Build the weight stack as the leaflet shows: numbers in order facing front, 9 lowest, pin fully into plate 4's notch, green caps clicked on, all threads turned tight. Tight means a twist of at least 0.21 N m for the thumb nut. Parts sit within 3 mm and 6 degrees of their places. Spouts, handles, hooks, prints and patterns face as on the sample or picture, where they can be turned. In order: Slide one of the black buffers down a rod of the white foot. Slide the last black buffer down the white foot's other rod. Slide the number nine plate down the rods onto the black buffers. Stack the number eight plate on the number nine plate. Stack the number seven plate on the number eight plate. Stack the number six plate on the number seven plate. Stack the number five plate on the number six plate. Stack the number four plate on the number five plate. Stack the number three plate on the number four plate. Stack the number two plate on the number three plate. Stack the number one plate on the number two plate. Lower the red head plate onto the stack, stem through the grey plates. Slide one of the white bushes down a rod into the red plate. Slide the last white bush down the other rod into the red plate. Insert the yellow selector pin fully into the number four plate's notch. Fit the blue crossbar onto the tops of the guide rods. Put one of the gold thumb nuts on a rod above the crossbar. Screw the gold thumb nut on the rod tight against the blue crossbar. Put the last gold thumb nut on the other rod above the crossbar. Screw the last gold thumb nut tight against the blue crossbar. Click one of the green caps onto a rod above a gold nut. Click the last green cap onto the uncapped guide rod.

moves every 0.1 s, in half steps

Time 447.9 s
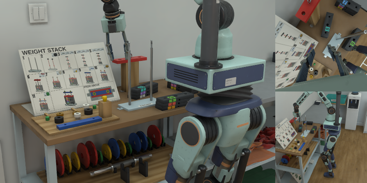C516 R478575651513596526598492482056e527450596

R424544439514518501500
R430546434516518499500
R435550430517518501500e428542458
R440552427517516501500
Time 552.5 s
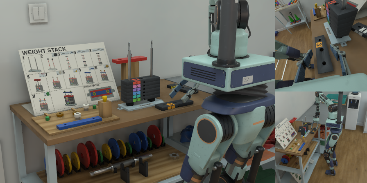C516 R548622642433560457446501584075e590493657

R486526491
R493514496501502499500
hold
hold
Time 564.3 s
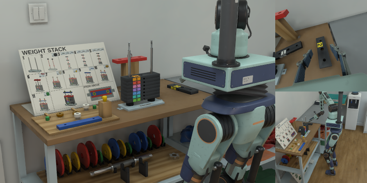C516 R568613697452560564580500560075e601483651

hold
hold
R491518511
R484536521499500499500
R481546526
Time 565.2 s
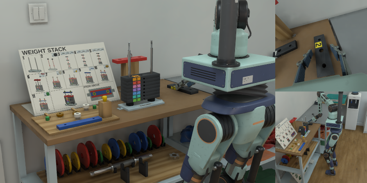C516 R563625703452561563580500560075e598494656

hold
hold
hold
R501500501500500500460
R501500501500500500460
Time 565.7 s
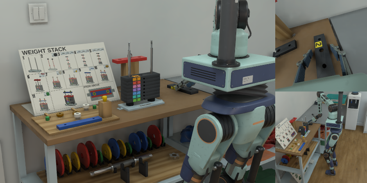C516 R563625703452561563580500560074e598495657

R500500500500500500460
R500500500500500500460
R500498500500500500460
R500500500500500500490
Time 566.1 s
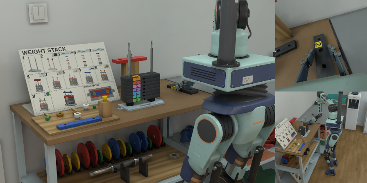C516 R563625703452561563580500560054e598495657

R496488498500498500490
R489466494500492500490
R476442489504480502500
R465428483506470503500
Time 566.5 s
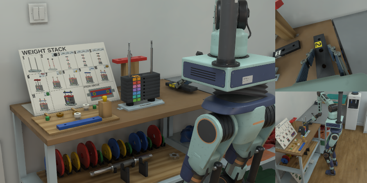C516 R560620702448561559575500566054e598489654

R460424477504466504500
R457426474504466502500
R456432473504466502500
R451434474504464504500
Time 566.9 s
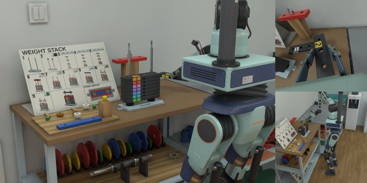C516 R551605697434560544555500583054e597477648

R450434473504464504500
R449434471503464503500
R446434468501464504500
R445434467500466503500
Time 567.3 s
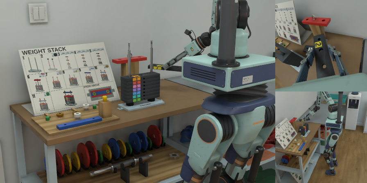C516 R540592690423559524530500595054e593468642

R442432467501466501500
R440430465501464501500
R443432465501464501500
R443430465500466503500
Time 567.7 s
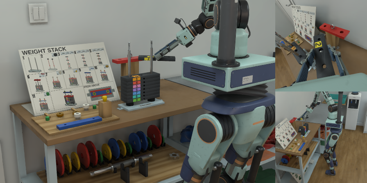C516 R527578683420560502503500600054e585460636

R440428465500466503500
R442426464501464501500
R443426463501464501500
R445428461501466501500
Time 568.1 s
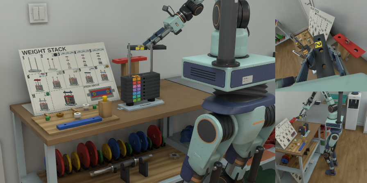C516 R514563675423561480475500597054e578455630

R448428458501466501500
R448428456499466501500
R453434459499470501500
R467454471500478503500
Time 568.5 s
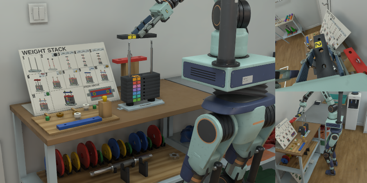C516 R503549666432562461451501587054e572453625

R482470481500486503500
R493482490
R497488497500498503500
hold
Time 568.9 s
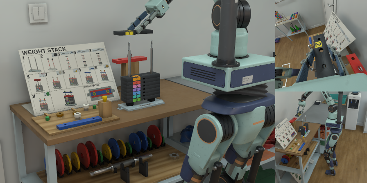C516 R500545663434562457446500584054e571452624

R503496500499500501500
R503496500
hold
hold
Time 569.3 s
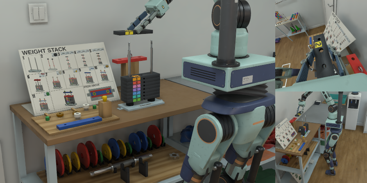C516 R500545663434561457446501584054e571452625

R512498478
R524502453
R532502432500500500500
R534508430501498499500
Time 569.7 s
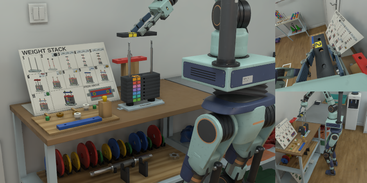C516 R504547652434562457446500584054e573448619

R526526449
R517542471
R507550490
R503548497e500520533
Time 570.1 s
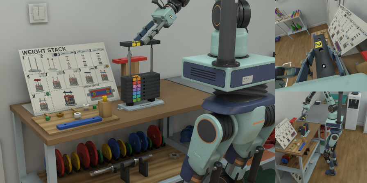C516 R507557646435562457445500584054e573448619

R501536499500500500500e502516526
R503522500
R503508500
hold
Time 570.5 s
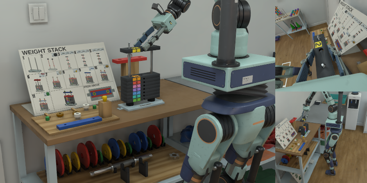C516 R507562646435562457445500584054e573451623

hold
hold
hold
R503516500
R503542500
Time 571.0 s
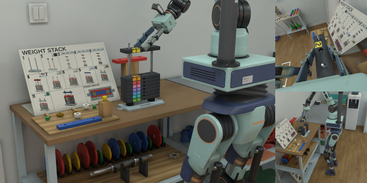C516 R507564646435563457445500583054e573452624

R500566500
R500580500
R503582500
R503576500
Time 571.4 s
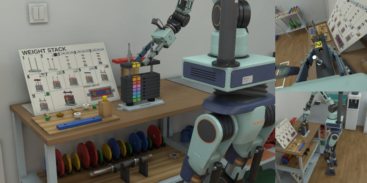C516 R507581646435562457445500583055e571462635

R503554500
R501528499
R501510499
hold
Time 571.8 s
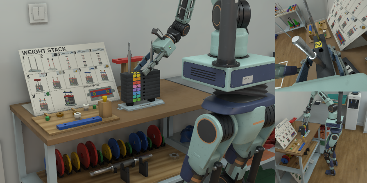C516 R507590646435562457445500583055e570468641

hold
R501500499500500500520
hold
hold
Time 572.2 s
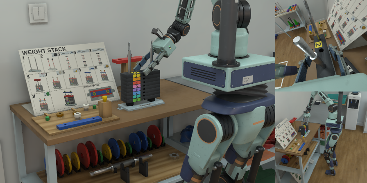C516 R507590646435562457445500583071e570467641

R501502501
hold
hold
R505490506
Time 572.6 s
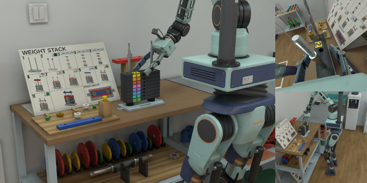C516 R507590646435562457445500583075e570468641

R515472513500498500500e515486489
R532458528499494501500
R549452544497492503500
R563466556496492504500
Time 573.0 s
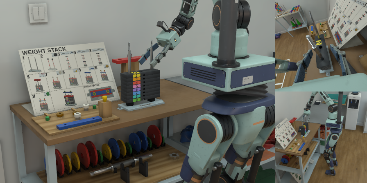C516 R516581654436561453442500581075e573465639

R571488562496492504500
R563516565496488504500
R546542567497484503500
R522560567499484501500
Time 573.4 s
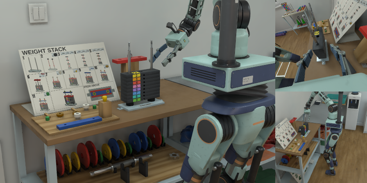C516 R528586668440558446434501575075e577476648

R500570568501484499500
R481570564501484499500
R469570564503486500500e477610540
R461570564504490499500e478612532
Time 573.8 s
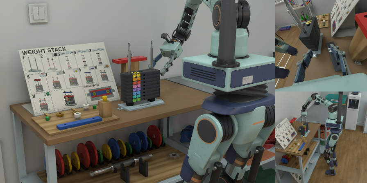C516 R524601682447559439425502566075e573499658

R458568564504494499500
R460558554503494500500
R467542538503496500500
R479524522
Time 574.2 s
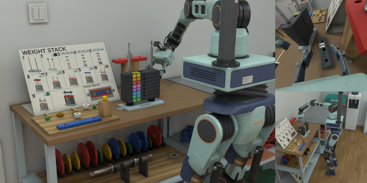C516 R517612692451561437422501562075e568524662

R488512511
R494506505
R497502503
hold
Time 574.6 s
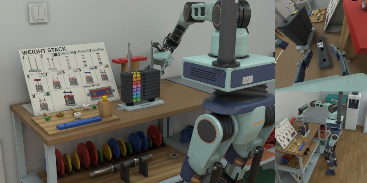C516 R516613693450561438422501563075e567528662

hold
hold
hold
R490520490
R484538480
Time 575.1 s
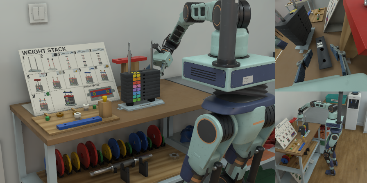C516 R515616692450561438422501563075e567528661

R480548475e477508496
R481544477
R484536482
R489528488
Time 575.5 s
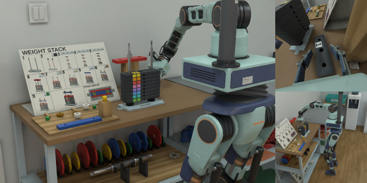C516 R511624688450561438422501563075e563532660

R495514494
R497504497
hold
hold
R500500500501500499460
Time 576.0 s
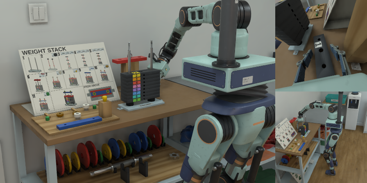C516 R511625687450561438422501563075e562532660

R500500500500500500460
R500500500500500500460
R501500501500500500460
R500498500500500500460
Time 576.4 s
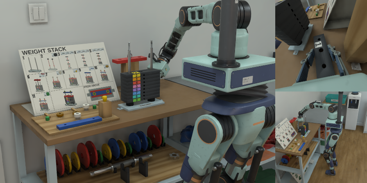C516 R511626687450561438422501563054e562532660

R500498500501500501490
R500494500500500500490
R500472497500502500490
R500442492501504501500
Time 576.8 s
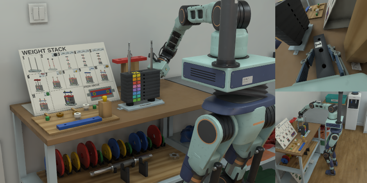C516 R511625687450561439423501564054e562529660

R499406482500506503500
R499388476499506501500
R494386473497506500500e508382479
R488386470497508500500
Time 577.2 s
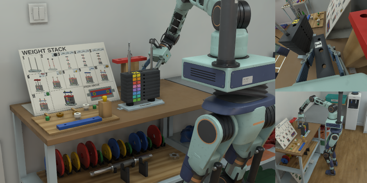C516 R510604682447562442427500568054e563503658

R484388468497508503500
R483390470499508501500
R481392468497510500500
R481392468499510501500
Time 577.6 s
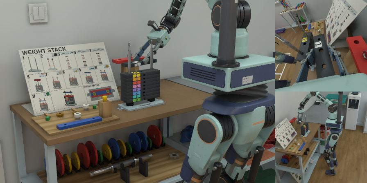C516 R506581675442562447433501574054e563480648

R481394465499510501500
R483394464499512501500e516422441
R484392463499512501500e519424436
R487396466499512501500e518432434
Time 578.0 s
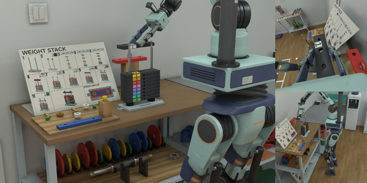C516 R502558667437562453440500580054e566461634

R491418473499510501500
R495442480499506501500
R498466489
R499482496500502503500
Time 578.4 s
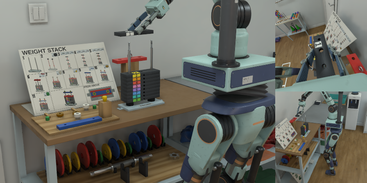C516 R500546662435562456445500583054e568453624

hold
R503494500499500501500
hold
hold
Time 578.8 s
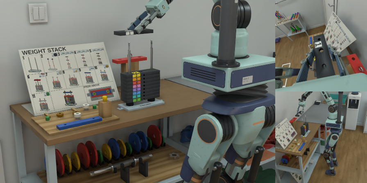C516 R500545662434561456445501584054e568452624

R501494499500500503500
hold
hold
hold
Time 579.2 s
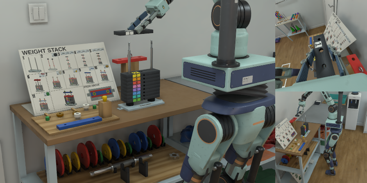C516 R500545662434561456445500584054e568452624

R512498478
R523502454
R532506435
R535510432
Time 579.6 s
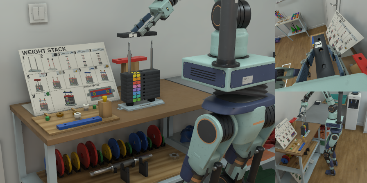C516 R505547652433561457445499584054e570449618

R527526450
R515544472
R507552490
R503546497
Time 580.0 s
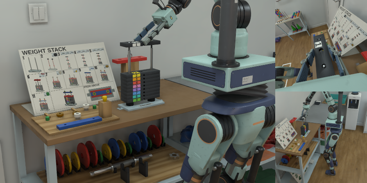C516 R507557646434561456445500584054e571449619

R503534500
R501522499
R503508500
hold
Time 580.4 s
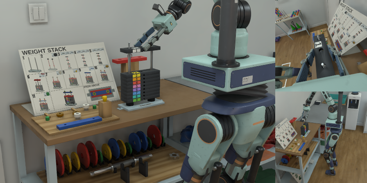C516 R507562646434561456445500584054e570452623

hold
hold
R500514500
R500536500
R503558500
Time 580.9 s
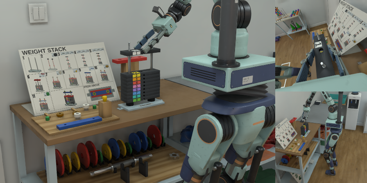C516 R507566646434561456445500583054e569454626

R504570502
R503570500
R500562500
R503544500
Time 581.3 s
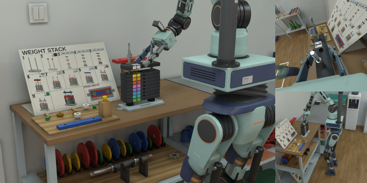C516 R507583646434561456445500583054e566463636

R503524500
R503506500
hold
R501498499
hold
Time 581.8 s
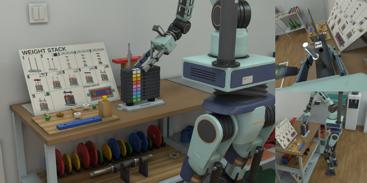C516 R507586646434561456445500584054e566466638

R500502497501500499520
hold
hold
hold
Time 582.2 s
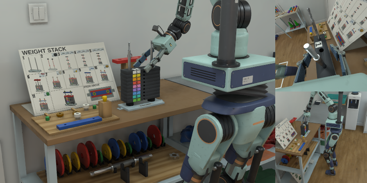C516 R507586646434561457445500583075e566465638

R501500501
hold
R501498501
R504484504500508500500
R505472509500512500500
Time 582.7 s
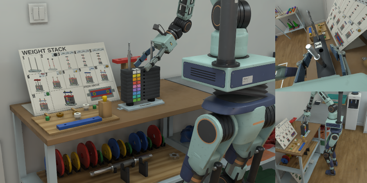C516 R508584647432561459448500586075e566464637

R505478506500508500500
hold
hold
R497486506500516497500e515480484
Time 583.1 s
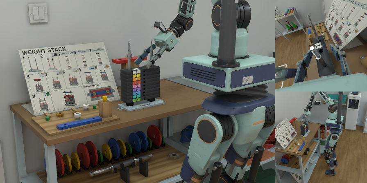C516 R508582648431561462451500587075e568462635

R495470510502532496500
R495466510502538496500
R492470512502538496500
R492474515502536496500
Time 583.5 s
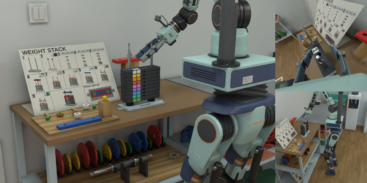C516 R507575651425564483478500598075e571453625

R492474515500536494500
R494476517499536493500
R494478517499536493500
R492480518500536494500
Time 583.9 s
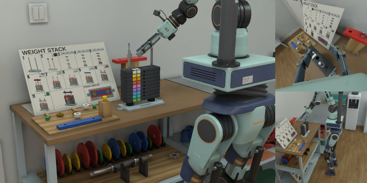C516 R505570654426568504506501600075e572446614

R491480519499536493500
R491482519497536491500
R492482521497536491500
R494484522497536491500
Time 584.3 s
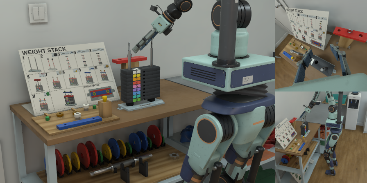C516 R503565659434572522533501594075e572441603

R494484522497536491500
R492486524496536493500
R491486525495536491500
R492488527495536491500
